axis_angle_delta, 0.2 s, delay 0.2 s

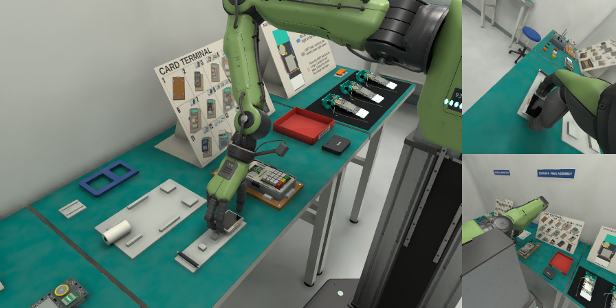R 361 -332 848, 0 1 -100, 99 11 0, 63, tips 15 8 124, 24 86 125, 6 86 125, -10 40 66. Base. Camera 791 93 1443, -59 -57 -57, -70 71 0

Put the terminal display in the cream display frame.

position: 0.0 0.0 -0.6; thumb: 0.0 0.0 0.0; middle: 0.0 0.0 0.0; ring: 0.0 0.0 0.0
